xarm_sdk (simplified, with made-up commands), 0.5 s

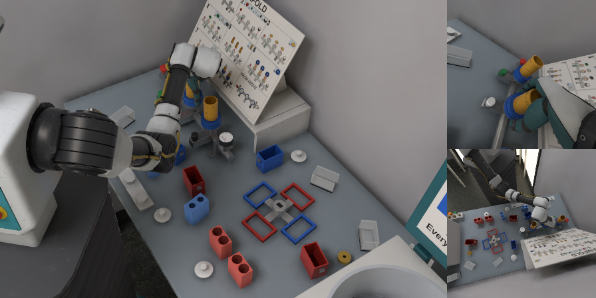R 609 -230 113, -1 -1 -100, 86 51 -1, 63, tips 15 8 125, 21 86 126, 4 85 125, -12 86 122, -28 88 110. Base. Camera -555 -525 1186, 66 11 -74, 17 -99 0
arm.set_servo_cartesian([608.5, -230.4, 113.2, -179.3, 0.2, 120.9])
arm.set_gripper_position(560)
arm.move_thumb(15.0, 7.5, 124.6)
arm.move_index(20.9, 86.2, 125.7)
arm.move_middle(4.0, 85.4, 125.1)
arm.move_ring(-12.3, 85.9, 121.6)
arm.move_little(-27.9, 88.4, 109.5)
base.move(0.0, 0.0, 0.0)

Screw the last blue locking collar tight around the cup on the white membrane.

arm.set_servo_cartesian([608.9, -230.9, 112.5, -179.6, -0.2, 158.4])
arm.set_gripper_position(559)
arm.move_thumb(15.1, 8.1, 124.6)
arm.move_index(20.8, 86.0, 125.7)
arm.move_middle(4.0, 85.4, 125.0)
arm.move_ring(-12.2, 86.1, 121.6)
arm.move_little(-27.8, 88.4, 109.7)
base.move(-0.1, -0.1, 0.0)
